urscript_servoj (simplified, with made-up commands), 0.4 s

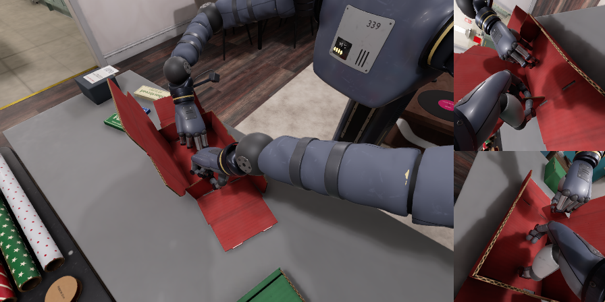R joints 66 48 -77 100 93 -53 -43, 523 -127 18, 11 1 -99, 9 100 2, 60, tips 15 9 124, 24 84 125, 6 84 125, -10 40 66, -22 39 60. L joints 99 33 -118 102 84 -22 -20, 554 28 48, 35 -2 -94, -6 100 -4, 0, tips 17 -38 106, 19 -52 108, 6 -44 66, -10 -40 61, -21 -40 55. Torso joints 588. Base. Camera 644 337 526, -28 -59 -75, -88 47 -5
right: servoj([1.1433, 0.8463, -1.3477, 1.7520, 1.6167, -0.9268, -0.7553])
right: rq_move(96)
right: set_thumb([0.015, 0.009, 0.124])
right: set_index([0.024, 0.084, 0.125])
right: set_middle([0.006, 0.084, 0.125])
right: set_ring([-0.010, 0.040, 0.066])
right: set_little([-0.022, 0.039, 0.060])
left: servoj([1.7195, 0.5758, -2.0618, 1.7858, 1.4636, -0.3854, -0.3433])
left: rq_move(255)
left: set_thumb([0.017, -0.038, 0.106])
left: set_index([0.019, -0.052, 0.108])
left: set_middle([0.006, -0.044, 0.066])
left: set_ring([-0.010, -0.040, 0.061])
left: set_little([-0.021, -0.040, 0.055])
set_torso([0.588])
set_base([0.000, 0.000, 0.0000])

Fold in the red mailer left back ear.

right: servoj([1.2166, 0.8654, -1.3456, 1.8076, 1.6355, -0.9864, -0.6900])
right: rq_move(90)
right: set_thumb([0.015, 0.010, 0.124])
right: set_index([0.025, 0.087, 0.125])
right: set_middle([0.006, 0.083, 0.126])
right: set_ring([-0.009, 0.040, 0.065])
right: set_little([-0.021, 0.040, 0.059])
left: servoj([1.6884, 0.5796, -2.0728, 1.8048, 1.3556, -0.3749, -0.2556])
left: set_thumb([0.020, -0.054, 0.096])
left: set_index([0.023, -0.036, 0.097])
left: set_middle([0.006, -0.045, 0.063])
left: set_ring([-0.010, -0.041, 0.058])
left: set_little([-0.021, -0.041, 0.052])
set_torso([0.590])
set_base([0.000, 0.000, 0.0001])
